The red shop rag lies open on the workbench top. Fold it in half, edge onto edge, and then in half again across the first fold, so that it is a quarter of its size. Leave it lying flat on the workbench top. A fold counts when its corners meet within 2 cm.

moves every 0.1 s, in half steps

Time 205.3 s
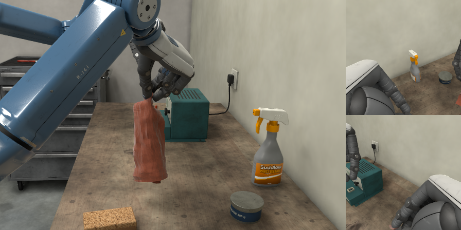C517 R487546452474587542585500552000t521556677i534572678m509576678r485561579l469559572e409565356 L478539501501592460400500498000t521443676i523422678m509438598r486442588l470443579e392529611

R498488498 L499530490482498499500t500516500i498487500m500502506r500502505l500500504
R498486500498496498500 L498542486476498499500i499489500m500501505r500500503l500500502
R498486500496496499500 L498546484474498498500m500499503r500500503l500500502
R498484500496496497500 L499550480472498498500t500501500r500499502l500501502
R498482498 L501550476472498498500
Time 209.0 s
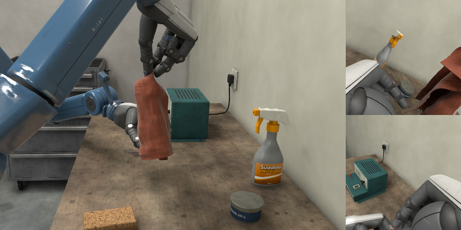C517 R487531453476593529578500563000t521556677i534572678m509576678r485561579l469559572e419551359 L487586454521534408403500477012t521457676i522409678m509438605r486443594l470444585e362598572

L509502467500492500500
L505500479500494500500
hold
L499498496
hold
hold
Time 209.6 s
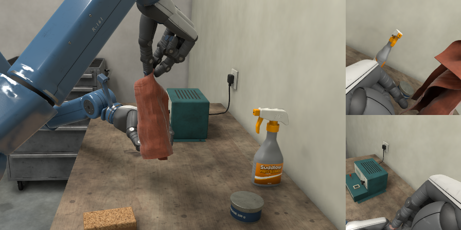C517 R487531453476593529578500563000t521556677i534572678m509576678r485561579l469559572e419551359 L489586450524534409403500474012t521457676i522409678m509438605r486443594l470444585e362602564

hold
L502494498t501498501i500502501e515490506
L504490501t500497501i500503501
L504490501t500496500i500505500
Lt500495500i501507500
Lt500495500i501507500
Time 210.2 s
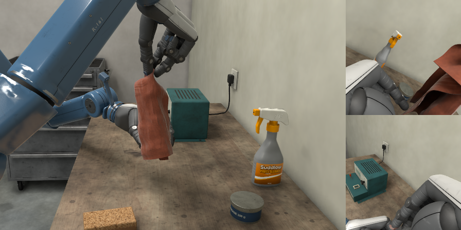C517 R487531453476593529578500563000t521556677i534572678m509576678r485561579l469559572e419551359 L490585450524534409403500474005t521453677i522414679m509438605r486443594l470444585e363600564

Lt500496500i501507499
Lt500495500i501508499
Lt500495500i500506500
Li500505500
Lt500495500i501506499
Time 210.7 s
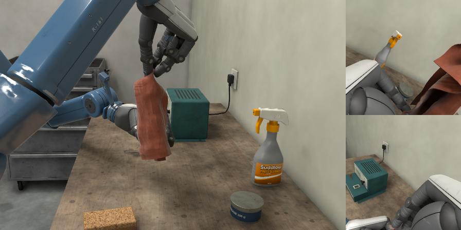C517 R487531453476593529578500563000t521556677i534572678m509576678r485561579l469559572e419551359 L490585450524534409403500474000t521446677i523424679m509438605r486443594l470444585e363600564

Lt500495500i501506499
Lt500494499
Lt500496499i500504499
Lt500491497i501510497m500500499r500500499l500500499
Lt501485495i503515495m500500496r500500496l500500496
Lt501481494i503519493m500500495l501500496
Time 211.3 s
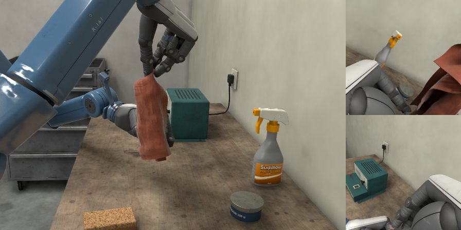C517 R487531453476593529578500563000t521556677i534572678m509576678r485561579l469559572e419551359 L490585450524534409403500474000t522445677i524425679m509438602r486443591l470444582e363600564

Lm500500495r500500496l501499496
Lt501482494i503519493m500500496r500500496l501499496
Lm500500496r500500496
Lm500500496r499499496l500499497
Lm500500496r499499496l500499497
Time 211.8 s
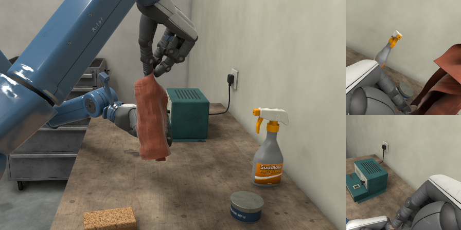C517 R487531453476593529578500563000t521556677i534572678m509576678r485561579l469559572e419551359 L490585450524534409403500474000t521444677i523425679m509438595r486442585l470443577e363600564

Lm500500496r500499496l500499497
Lm500500496r500499496l500499497
L496496499m500499496l500499497
L495492507502502500500r499498498
L491488519506504501500m500498498
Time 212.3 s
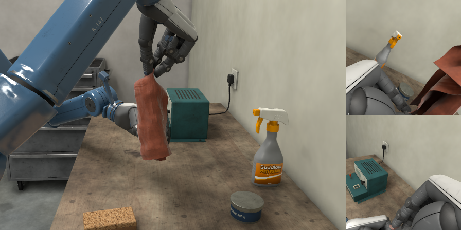C517 R487531453476593530578500563000t521556677i534572678m509576678r485561579l469559572e419551359 L490584452524535409403500475000t521444677i523425679m509437590r486441580l469441572e364600565

L489482535510504501500r499498499
L486476544512506502500r500498499
L485472548512508502500
L485474546512508502500
L486480538512506504500
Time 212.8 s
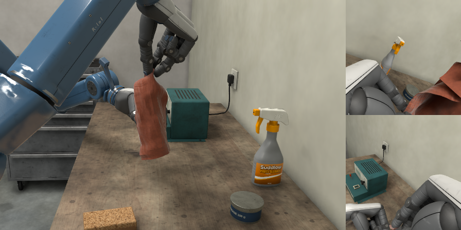C517 R487531453476593530578500563000t521556677i534572678m509576678r485561579l469559572e419551359 L486579464519544412402501479000t521444677i523425679m509436589r486439580l469441572e366591580

L490484527510506503500
L494490513
hold
L496500497
hold
